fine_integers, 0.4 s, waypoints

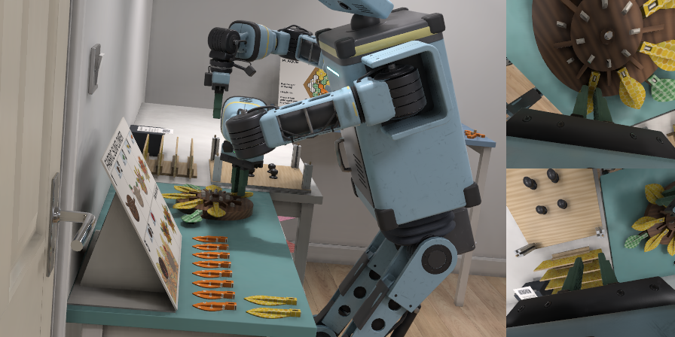R 404 -355 202, 0 0 -100, 1 100 0, 28. L 338 -123 39, 0 -1 -100, 71 -70 0, 11. Base. Camera 513 1969 587, -10 -97 -22, -99 7 11
40367,-35479,20179,-85,-31384,7,2849,33770,-12321,3938,28903,12146,-67,1149,0,0,0

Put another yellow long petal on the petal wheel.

40377,-35491,20228,-84,-31391,4,2849,33773,-12325,3926,28905,12142,-57,2849,1,11,0
